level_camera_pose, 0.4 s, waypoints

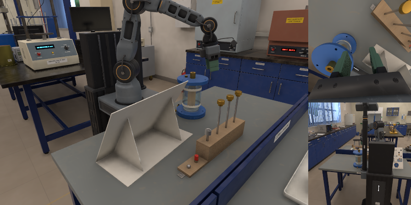R 270 210 900, 18 98 -1, 3 -2 -100, 45. Base. Camera 1334, -1 39 92, 100 3 0
R568552475518598499503498400045 B500500500

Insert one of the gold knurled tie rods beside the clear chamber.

R581555453506600500522498402045
